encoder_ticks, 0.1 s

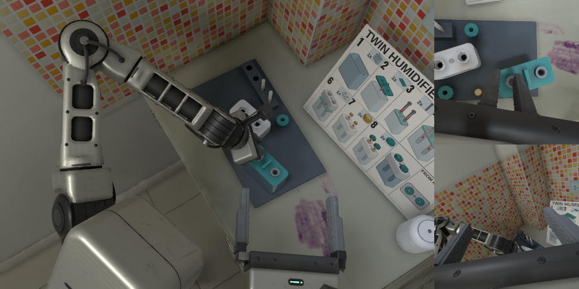R joints 79 12 -33 122 -118 71 41, 363 79 545, 40 91 -10, 89 -41 -17, 110. L joints -41 115 24 127 -111 45 57, 427 292 150, 45 -6 -89, -13 -99 0, 20. Torso joints 471. Base. Camera 258 -7 1108, 8 34 -94, 93 -36 -5
2951,2186,1671,3434,701,2859,2509,110,1582,3359,2319,3490,786,2564,2699,20,471,0,0,2048

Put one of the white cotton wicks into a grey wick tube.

2951,2186,1672,3435,701,2860,2510,110,1581,3354,2304,3396,858,2549,2614,20,471,0,0,2048
